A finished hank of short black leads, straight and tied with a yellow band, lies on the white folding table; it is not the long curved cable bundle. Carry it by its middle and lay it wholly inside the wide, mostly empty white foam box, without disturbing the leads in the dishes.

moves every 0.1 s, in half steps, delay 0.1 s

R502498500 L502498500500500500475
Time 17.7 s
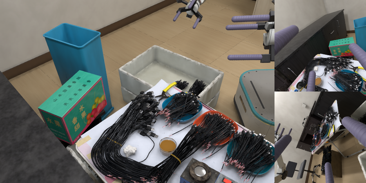C541 R554644557458507409414528542116e641575657 L562590415402507516517514597116e712623379

L497506495498498498500
L490516488497494493500
L480534477497488487500
L471550465496482481500
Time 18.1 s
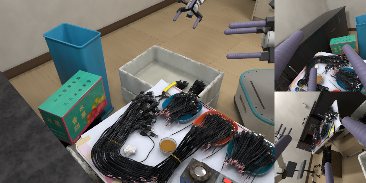C541 R554644557458507409414528542116e641575657 L560593413401511513515515598091e711623378

L464562458495480476500
L464564456493478474500
L465566454494478472500
L465566454494478472500
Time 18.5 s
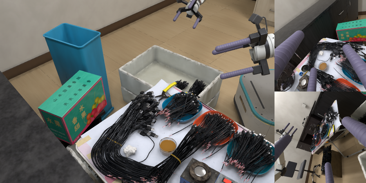C541 R554644557458507409414528542116e641575657 L552607404404529498503517598091e704616374

L465566454491476474500
L465566454491476474500
L464564456493478474500
L466564456493478474500
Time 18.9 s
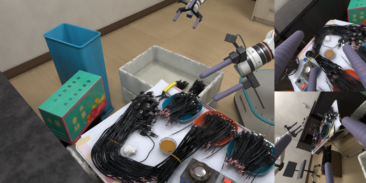C541 R554644557458507409414528542116e641575657 L543623393414547480490524597091e691603370

L466564456494476472500
L467562454494476472500
L468562457493478474500
L468562457493478474500
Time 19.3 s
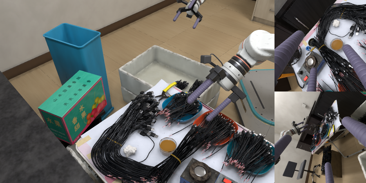C541 R554644557458507409414528542116e641575657 L535637383430561464479531593091e674585371

L468560457493478474500
L470558459493480474500
L476548466494482478500
L484532478495488485500
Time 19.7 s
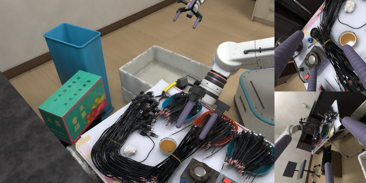C541 R554644557458507409414528542116e641574658 L528651373450571451472541587091e652572380

L492516488498494491500
L499504496
L502498500
hold
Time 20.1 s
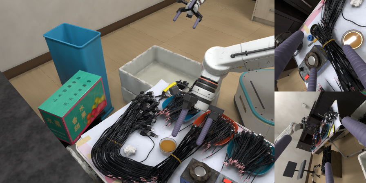C541 R554644557458507409414528542116e642574658 L526655371456573447470543585091e643570385

hold
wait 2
L504496501
hold
L502496498
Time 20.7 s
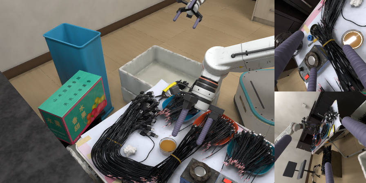C541 R554644557458507409414528542116e642574658 L526655371456573448471543585091e643570384

hold
L502496500
L500500500
L495512495
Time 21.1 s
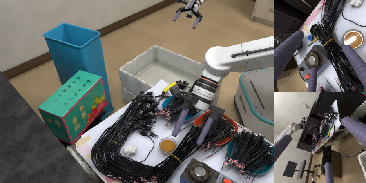C541 R554644557458507409414528542116e641574658 L526655371456573448471543585091e644570384

L488526489498500498500
L483542484
L482550486498502498500
L490546488
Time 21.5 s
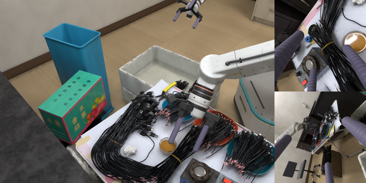C541 R554644557458507409414528542116e641574658 L523662368457573447471544585091e639572387

L495536495
L500532498
L502526500
L500512500
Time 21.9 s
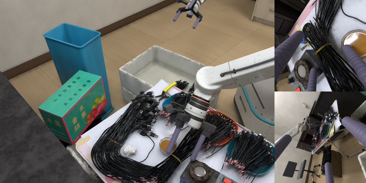C541 R554644557458507409414528542116e642574658 L522671367457573447472545585091e635576389

hold
L502496502
L502496502500500500460
L502498500500500500460
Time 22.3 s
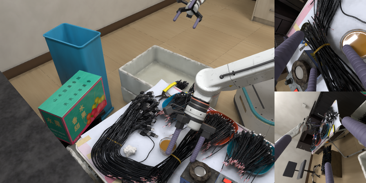C541 R554644557458507409414528542116e642574658 L522672367457573447472545585091e635577389

L502498500500500500460
L502496500500500500460
L502496500500500500490
L502496500500500500490
L502496500500500500490
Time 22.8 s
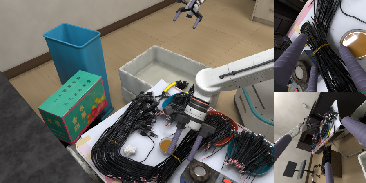C541 R554644557458507409414528542116e642574658 L522672367457573447472545585075e635577389

hold
hold
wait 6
R511494515500502500500 L502486500
R522490531500506500500 L502478500
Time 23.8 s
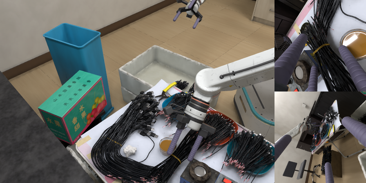C541 R554644557458507409414528542116e642574658 L522672367457573447472545585075e635577389

R536484553500508500500 L502470502
R546480565500510500500 L502468502
R547480567500510502500 L502458502
R544482562500508502500 L502448502
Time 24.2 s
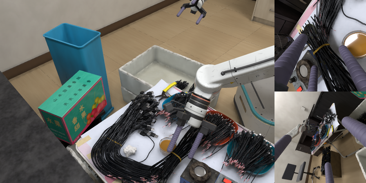C541 R559642565454508412416528546116e655574665 L522669367457573447472545585075e636575388

R536486551500506500500 L502448502
R527488536500504500500e554516517 L501456504
R521490527500504500500e546524514 L501462504
R517492526500504500500e548530514 L501460504
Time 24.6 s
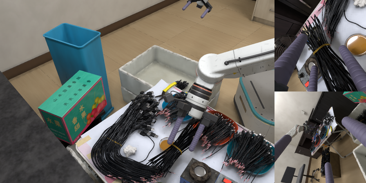C541 R569638578448507415419528552116e672577672 L522658367457573447472545585075e639571387

R519492526500504500500e552532513 L503460507
R519492526e557544512 L503460507500502500500
R519490518498502500500e558562508 L500466508
R517492516e558570504 L499474516500502500500
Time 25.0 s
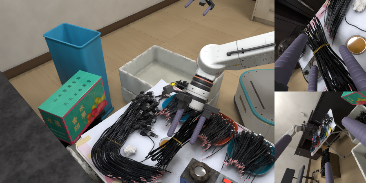C541 R572637584446507416421528554116e685585675 L522650368457573448473545585075e641568387

R516492522500502500500e555560501 L499484524500504502500
R517492524502504500500 L499484526500506502500
R517494524 L501484525500506500500
R516492522500504502500 L501486527500504500500
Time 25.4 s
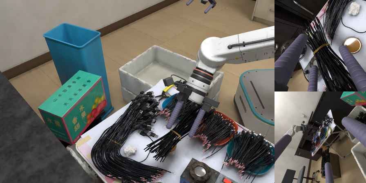C541 R575636588444507418422528556116e697599675 L521647373455573449475545586075e641567387

R514492519 L499486526500504500500
R516494520500502500500 L499486526502506500500
R526488532500504500500 L498488549502510502500
R540482553500508500500 L495494583502516502500
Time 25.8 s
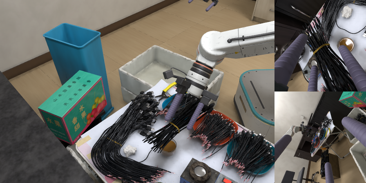C541 R578635592442507419423528558116e705604674 L521644378453573451478544587075e641565387

R541484560500510500500 L493496609502520502500e483500511
R533488546500508500500 L492498615502522502500e481498514
R519490525 L493502613504522501500
R508496510 L491500612504522503500
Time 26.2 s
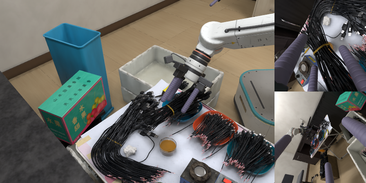C541 R586632603437508423427528563116e721608670 L519644400445573459490543590075e639565389

R502498502 L491500612502522502500
L493500613502522502500
L494498613504522503500
L495498611504522503500
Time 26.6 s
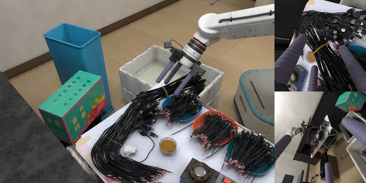C541 R586631605436508423427528563116e722608669 L517645425438572469504542591075e633562394

L493498611504522503500
L493500613502522502500
L493500613502522502500
L495500611504522503500
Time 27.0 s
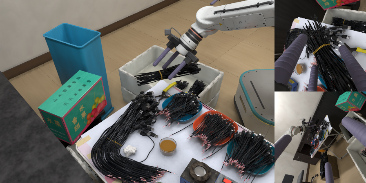C541 R586631605437507423427528563116e722608669 L515645450433572481518540590075e626561402

L495502611504522503500
L495504611504522503500
L493506611502524502500
L495510609502524502500
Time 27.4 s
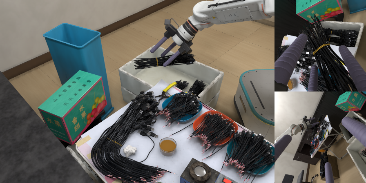C541 R586631605437507423427528563116e722608669 L513647472430571493530539587075e618562411

L495512609504522503500
L495514609504522503500
L495516609504522503500
L496520607504520503500
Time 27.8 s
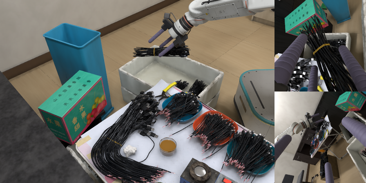C541 R586631605437507423427528563116e722608669 L512650499429570508546538580075e610565422

L496522607504520503500
L496524607502522502500
L496526605502522502500
L497528604503520505500
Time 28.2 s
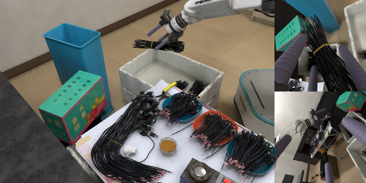C541 R586631605437507423427528563116e722608669 L510656524430568520558538572075e603570436

L495532601503520505500
L495536601504520503500
L497536602504520503500
L497538602502520502500
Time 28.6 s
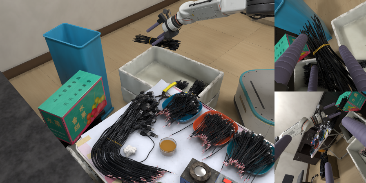C541 R586631605437507423427528563116e722608669 L509664547432566532567538564075e599579451

L495538599502520502500
L495538599504520503500
L496538595503520505500
L497536591501518504500
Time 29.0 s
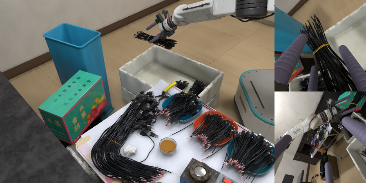C541 R586631605437507423427528563116e722608669 L508674571438565543576538553075e598590469

L498528579502514502500
L498518559502512502500
L497508532
L498500508502502502500
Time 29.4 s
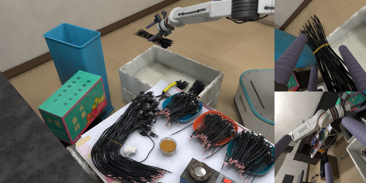C541 R586631605437507423427528563116e722608669 L507681589442564551581539544075e601600486

hold
L501496494
hold
hold
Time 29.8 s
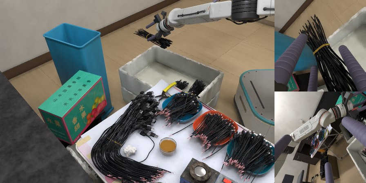C541 R586631605437507423427528563116e722608669 L507682590442563552581539543075e602602488

hold
R503496496 L503496495
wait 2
R502496498
hold
L503496496
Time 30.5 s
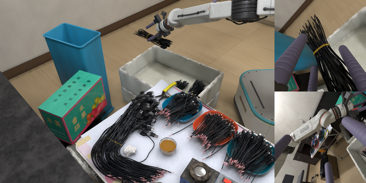C541 R587631605437507423427528563116e723608669 L507682590442563552581539543075e602602487

R502502498 L503500496
R502508498e498514500 L503506496e502518500
R502516498e498524500 L504516499e502526500
R502524498e498530502 L502524498e500532502
R500532498e495536503 L504528499e502538502
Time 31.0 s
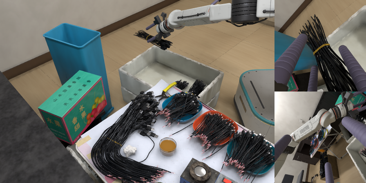C541 R587634605437507423427528563116e723611669 L507685590442563552581539543075e602605487

R500540498e496536501 L505536497e502540502
R502542498e496536501 L503540496e503544507
R502542498e496536501 L502540498e503546507
R502536498e496536501 L502534498e503542505
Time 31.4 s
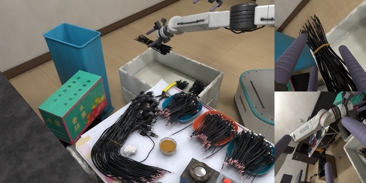C541 R587643604437507423427528563116e722619669 L507694590442563552581539543075e602613487

R502532498e496534501 L504530499e502538502
R502530498e498534502 L505528497e500536502
R500530498e498534502 L503528496e500536502
R500530498e496534501 L503528496e500536502
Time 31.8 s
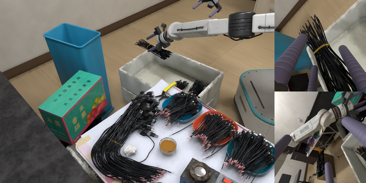C541 R587651605437507423427528563116e722627669 L507702590442563552581539543075e602621488

R502532498e498534502 L502530498e501538504
R502532498e498536502 L502532498e501540504
R502532498e498538502 L504532499e502540502
R502534498e496536501 L502532498e502540502
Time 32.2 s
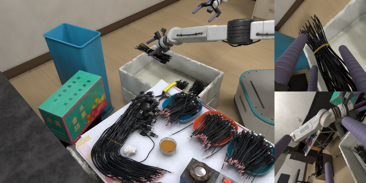C541 R587659604437507423427528563116e722634669 L507710590442563552581539543075e602629488

R502534498e496536501 L502532498e502540502
R500534500e496538501 L504532499e500540502
R500534500e496538501 L503532496e500540502
R502536498e498536502 L503532496e502540502
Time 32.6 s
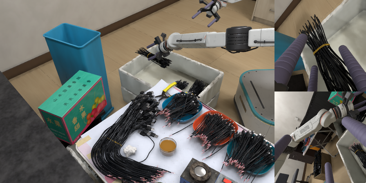C541 R587667605437507423427528563116e722643669 L507718590442563552581539543075e602638488

R502532498e498534502 L502530498e502536502
R502534498e498538502 L502532498500500500500e501540504
R500536498e496538501 L502534498e502542502
R500532498e498536502 L502530498e500538502
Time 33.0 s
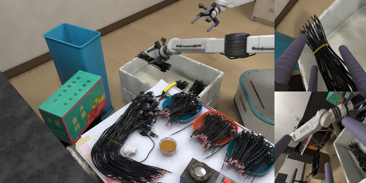C541 R587675604437507423427528563116e722651669 L507726590442563552581539543075e602646488

R502534498e498538502 L502530498e500538502
R502538498e498540502 L502534498e500542502
R500542500e498544502 L502540498e502548502
R500540500e498544502 L502538498e502546502
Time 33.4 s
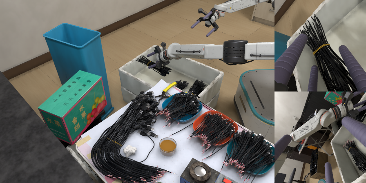C541 R587684604437507423427528563116e722659669 L507734590442563552581539543075e602654488

R502538498e498542500 L502538498e502544502
R502536498e498538502 L502534498e500542502
R500538498e498540502 L502536498e500544500
R500540498e498544502 L503538496e500544500
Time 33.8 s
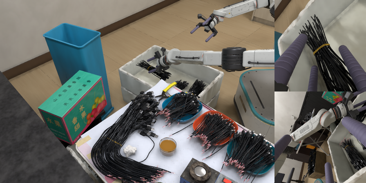C541 R587693604437507423427528563116e722669669 L507744590442563552581539543075e602664488

R502540500e498544500 L502540498e502544502
R502536500e498540500 L502534498e502542502
R500530498e498534502 L502528498e500536500
R500522498e500534502 L502520498e498530498
